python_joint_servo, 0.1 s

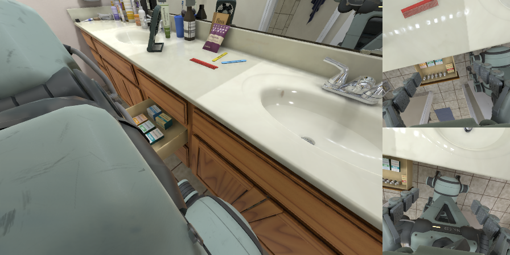R joints 145 15 -91 94 -36 98 -98, 329 46 1092, 0 0 -100, 0 -100 0, 116. L joints 5 129 11 92 130 -102 8, 409 452 1051, 0 0 -100, 0 -100 0, 116. Torso joints 233. Head 48 49. Camera 120 59 1091, 44 49 -75, 75 -66 0
right.servo_j([2.534, 0.257, -1.595, 1.641, -0.622, 1.708, -1.702])
right.gripper.move(0.116)
left.servo_j([0.081, 2.251, 0.185, 1.604, 2.275, -1.773, 0.145])
left.gripper.move(0.116)
torso.move(0.233)
head.move(0.846, 0.850)

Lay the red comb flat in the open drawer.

left.servo_j([0.039, 2.262, 0.183, 1.577, 2.276, -1.746, 0.184])
left.gripper.move(0.076)
